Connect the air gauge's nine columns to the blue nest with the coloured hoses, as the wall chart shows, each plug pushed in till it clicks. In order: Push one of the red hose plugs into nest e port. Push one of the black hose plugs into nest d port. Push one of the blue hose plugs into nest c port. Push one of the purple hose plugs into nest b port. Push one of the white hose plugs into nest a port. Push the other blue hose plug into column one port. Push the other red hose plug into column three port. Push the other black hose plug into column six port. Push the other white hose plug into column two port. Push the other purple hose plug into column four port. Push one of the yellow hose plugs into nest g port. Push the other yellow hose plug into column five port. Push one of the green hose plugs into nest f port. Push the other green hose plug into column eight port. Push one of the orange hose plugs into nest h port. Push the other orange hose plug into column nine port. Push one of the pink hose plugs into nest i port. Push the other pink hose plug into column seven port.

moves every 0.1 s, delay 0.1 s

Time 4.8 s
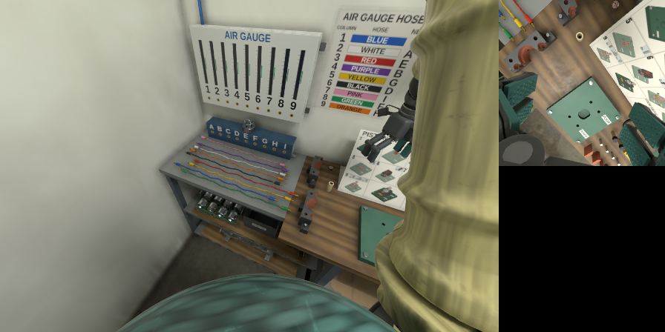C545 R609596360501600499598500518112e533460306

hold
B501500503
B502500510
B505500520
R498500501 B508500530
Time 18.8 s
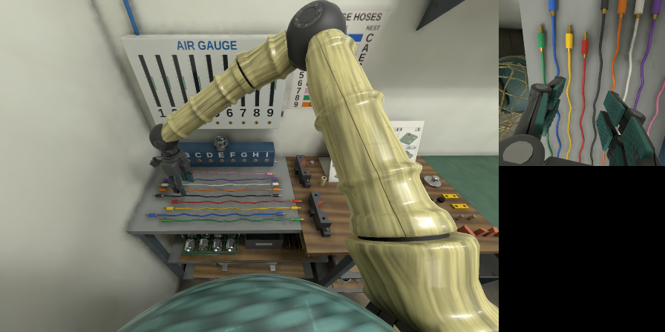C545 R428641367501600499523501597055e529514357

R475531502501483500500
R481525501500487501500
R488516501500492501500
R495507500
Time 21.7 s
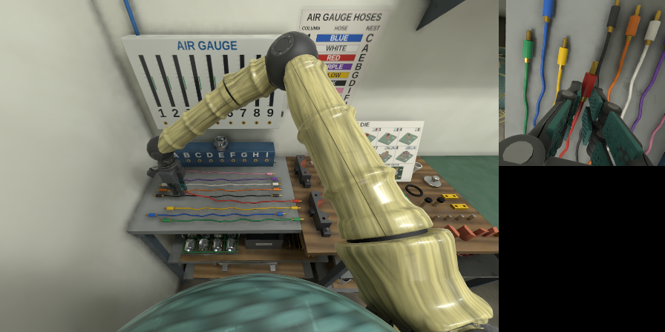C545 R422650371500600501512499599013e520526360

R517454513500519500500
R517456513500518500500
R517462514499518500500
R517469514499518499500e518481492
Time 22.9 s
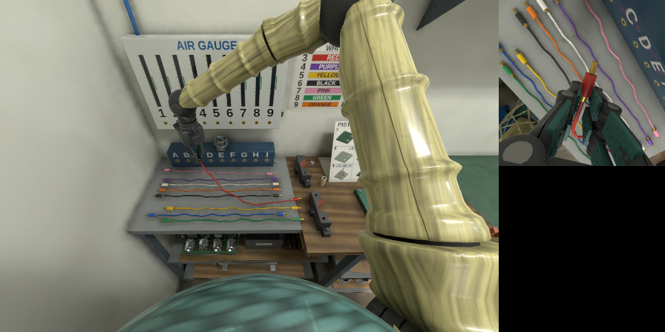C545 R444621388500600500581500558013e541502351

R517508513500518500500
R516511513501518500500
R517517514501518500500
R517523514500518500500e501507505
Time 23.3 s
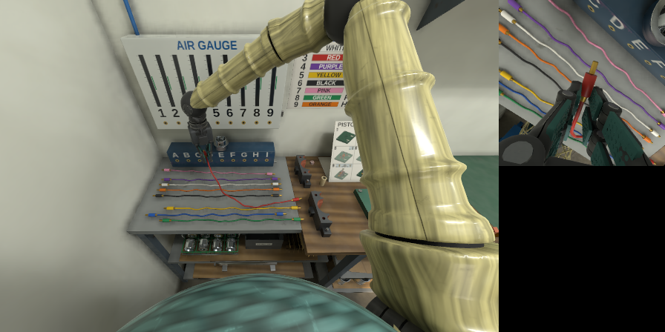C545 R452625394500600501594499534013e543501351

R516532514500518500500e500513508
R515539514500517500500
R513542513501514500500
R510540513501511500500
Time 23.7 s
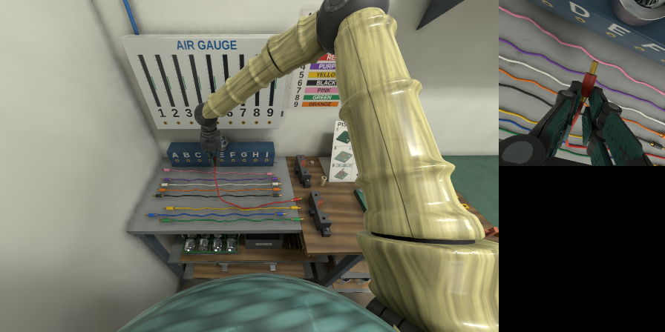C545 R459640400500600500600500509013e542506354

R506536515501507500500e494523512
R503532516e496525513
R502525513500501500500
R501517509
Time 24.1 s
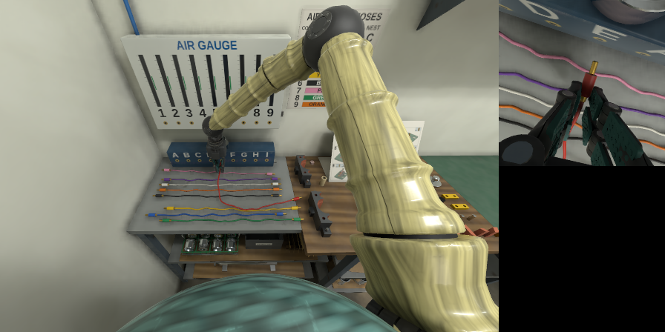C545 R461655406501600501600499500013e539516359

R500508503
R499501501
hold
hold
R499499503
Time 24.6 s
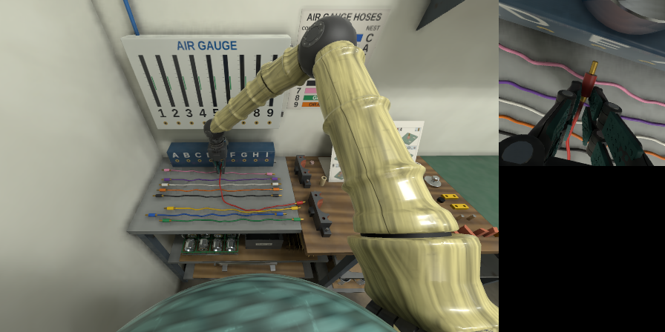C545 R462658408501600501600499500013e537520361

R498499506
R498500507
R499500507
R500501507
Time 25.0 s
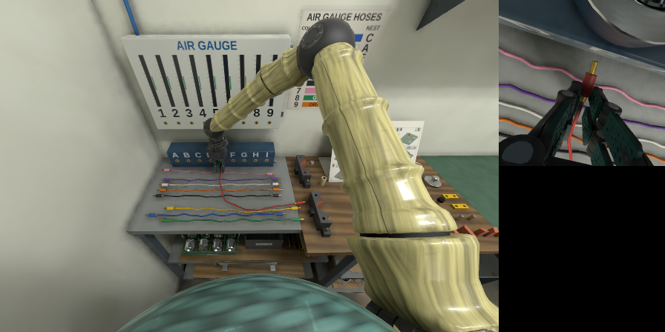C545 R461658410501600501600499500013e537521361

R500502506
R500502506
R500499506
hold
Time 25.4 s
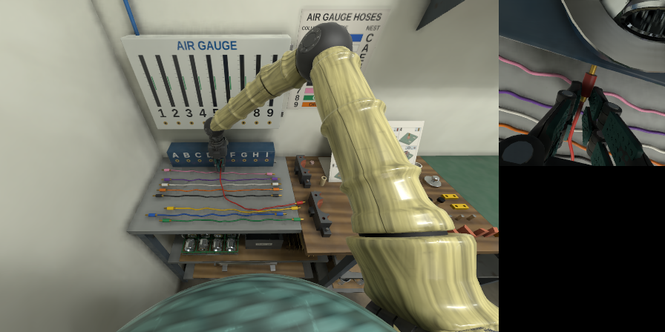C545 R461659413501600500600499500013e537523362

hold
hold
R500499506
R500499511
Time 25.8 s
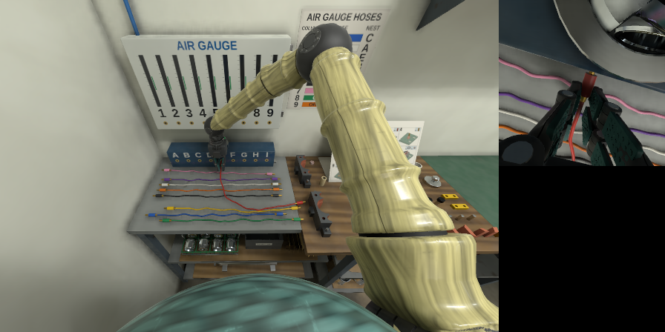C545 R461659414501600500600499500013e537523362

R500499513
R500499513
R500499512502500501500
Re503501501
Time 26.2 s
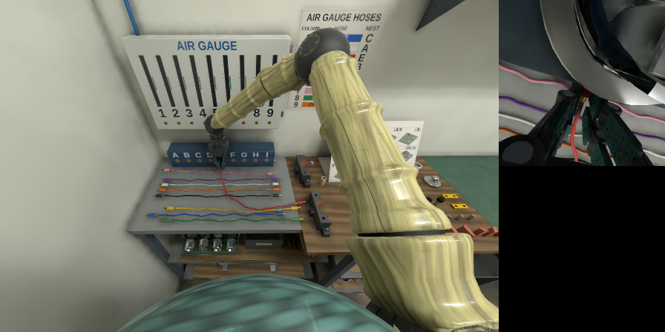C545 R461658417501600499600499500013e537525363

R500499505
R500499503
hold
hold
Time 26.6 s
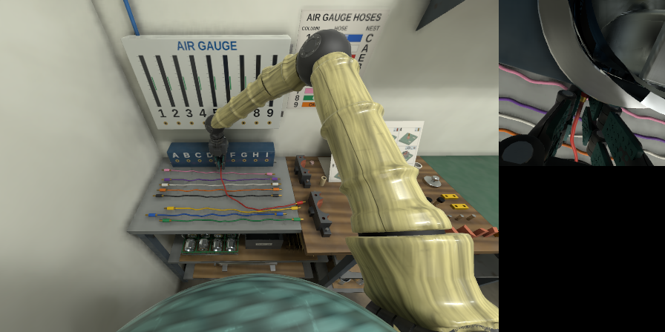C545 R461659417500600499600500500013e538525363

R500499500
R500499498501500500515
hold
hold
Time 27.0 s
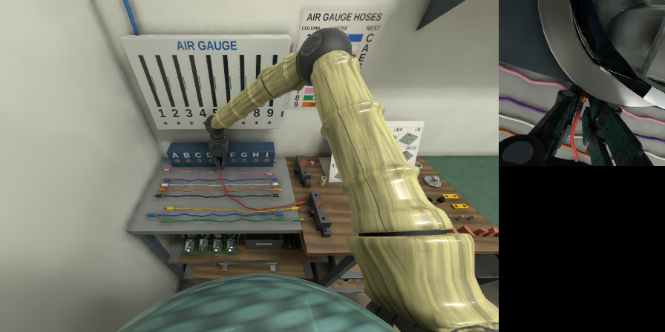C545 R461659416500600500600500500016e538525363

hold
hold
hold
R497484490500499500500
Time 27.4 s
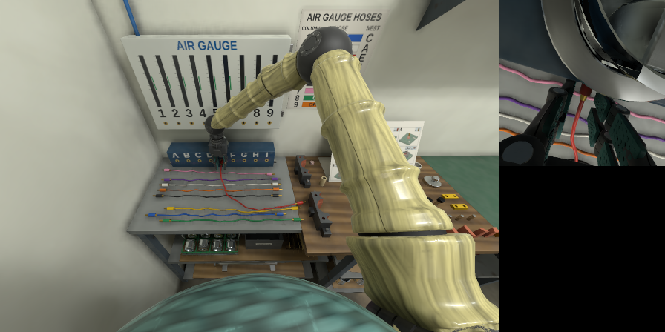C545 R461658416500600500600500500028e538524363

R494470480500496500500
R486468477500490500500e502479491
R478479479500485500500e497492496
R474489483499482500500e492500499
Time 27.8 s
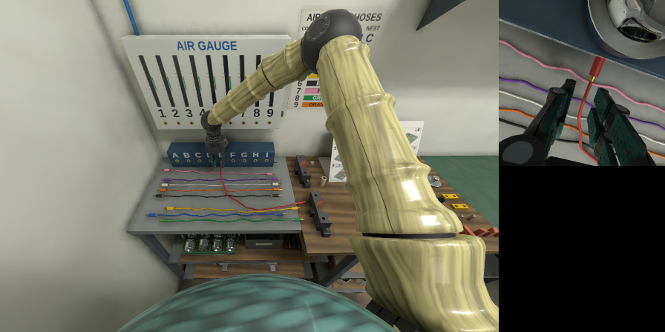C545 R458649410500600501600500507028e539517360

R473495485499482500503e489503500
R473496485500482500500e487505501
R474496484500482500503e487505501
R474497484500482500500e487505500
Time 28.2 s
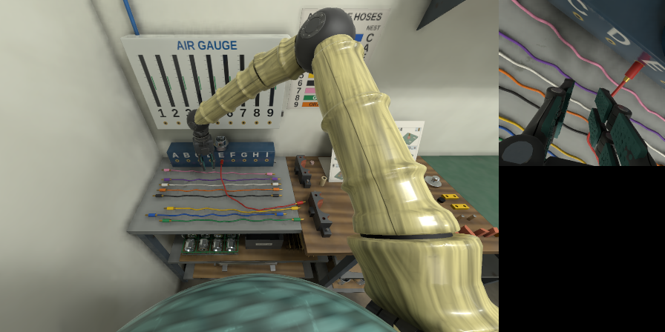C545 R447646403500600500594500533031e534517359

R474499484500482500504e486505500
R473500483500482500500e485506500
R474499483500482500503e485506500
R474500482500482500500e485507500
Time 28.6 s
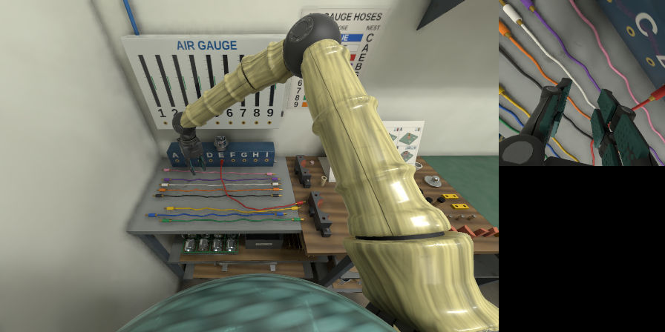C545 R435645396500600500582500557038e528519359

R475500483500482500504e485507500
R474500483500482500500e485507500
R474500483500482500503
R474500483500482500500
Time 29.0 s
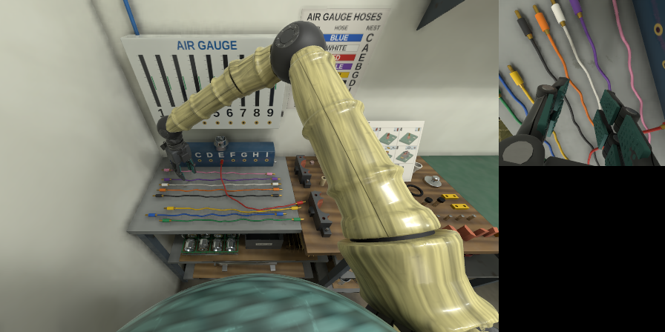C545 R424645389501600500563499577046e521522359

R474501483500482500503
R474502484500482501500
R474504485500482501500e484513500
R474506488500482500500e483517501
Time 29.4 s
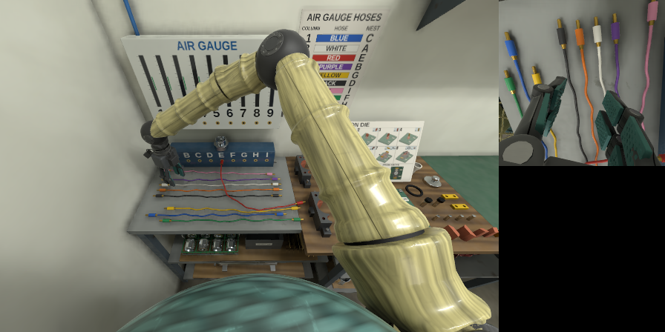C545 R413645382500600500540500592052e513526358

R474510490500482500503e481518500
R474514493500482500500e480521500
R475516495500483500500
R481514497500487501500
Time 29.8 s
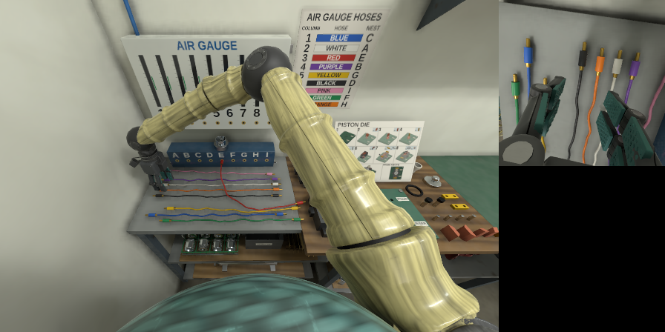C545 R402649378501600500514500599055e505533359

R489509499500492501500
R495504499
R499501500501499500500
hold
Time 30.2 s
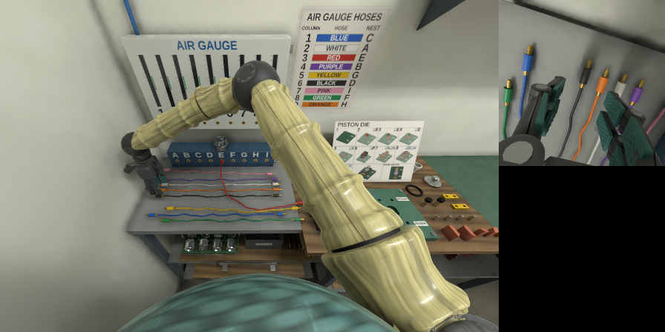C545 R396654377500600500500500600055e500539358

hold
R500511500500500500482
R500522500500500500471
R500527499e496518503
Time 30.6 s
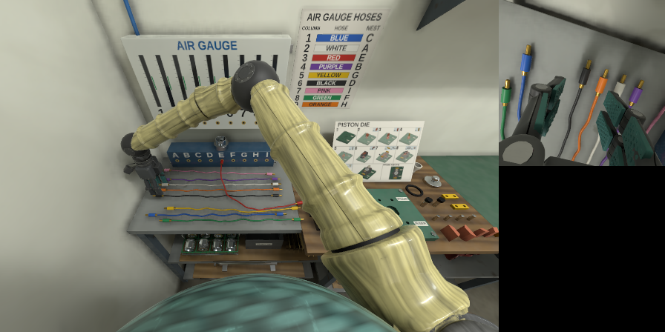C545 R396655377500600500500500600054e499540358

R499524500500501500487
R500521499
R500517499
R500511499
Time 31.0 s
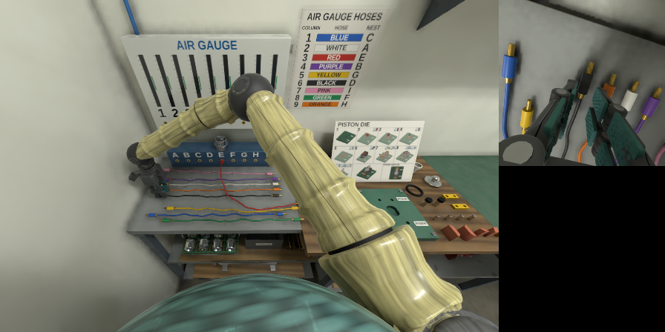C545 R396666377501600500501500600024e497546359

hold
hold
R501499500500500501476
R500499500
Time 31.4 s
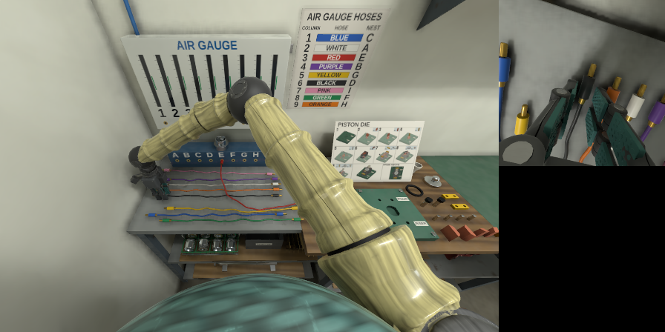C545 R396669377500600500501500600024e497548359

R500499500500500500500
hold
hold
R500500500
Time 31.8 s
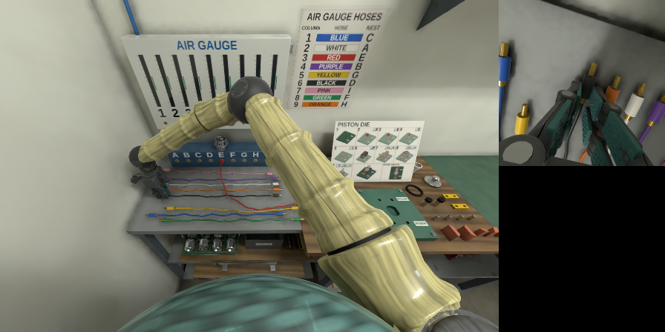C545 R396668377500600500501500600013e497548359

hold
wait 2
R501483500500501500500
R503466501500503500500e510478499
R510456505500509500500e517472500
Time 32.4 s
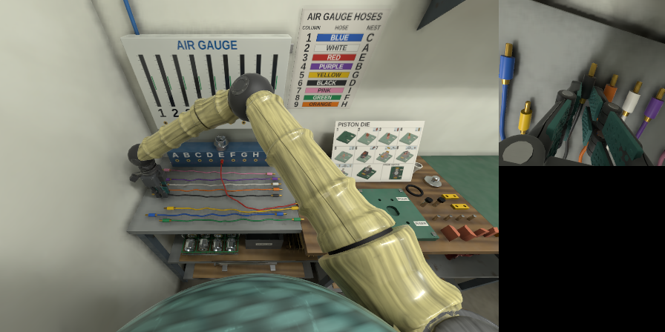C545 R396664377500600500502500600013e498546359

R517455508500514500500e521469500
R521455511499517500500e523465498
R521456511499519500500e523467497
R521458510499519499500e523470496
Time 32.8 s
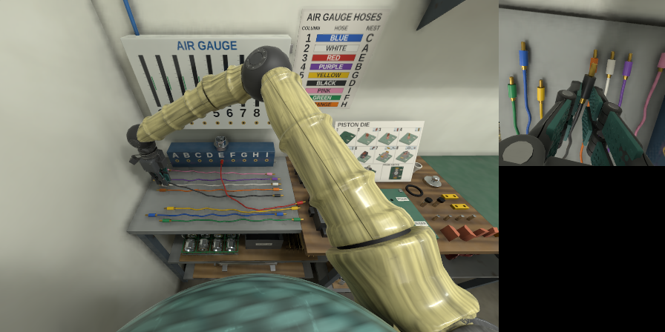C545 R403645381499600500523500597013e506532358

R522460511500520499500e522471495
R522468511500519500500
R522475512500519500500
R521483511499519499500
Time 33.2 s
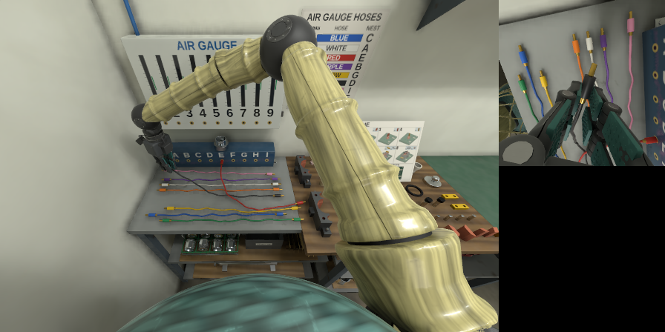C545 R413630386499600501550500587013e516519357

R521488511499519499500
R521493511500519500500
R521497511500519500500e514491499
R521499511500519500500e514494500
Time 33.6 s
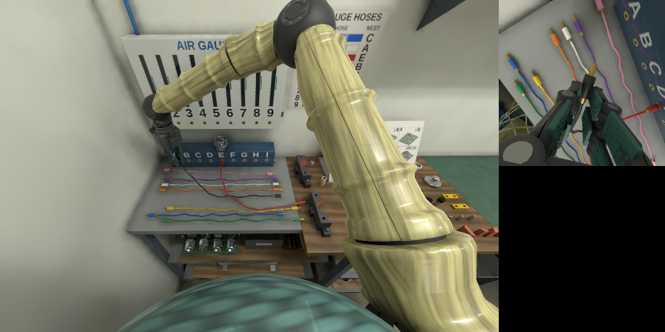C545 R422625390500600500572500569013e522512354

R522503511500519500500
R521506511500519500500
R521507511500519499500
R521511511500519500500
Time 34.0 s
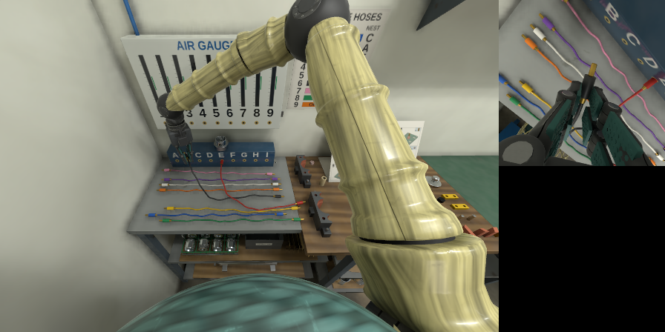C545 R431627395500600500589500546013e527510354

R521517511500519500500e508501502
R522525511500519500500e506506504
R521532512500519500500e502509505
R519537513500517500500e498513507
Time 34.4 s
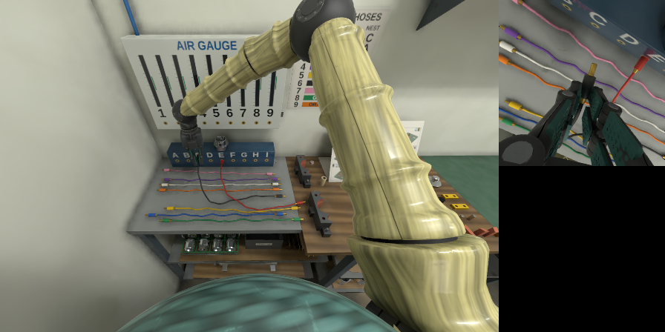C545 R440635400500600500598500518013e530510355

R515539513501514500500e496517509
R510538514501509499500
R505534516500504500500
R502526513500502500500
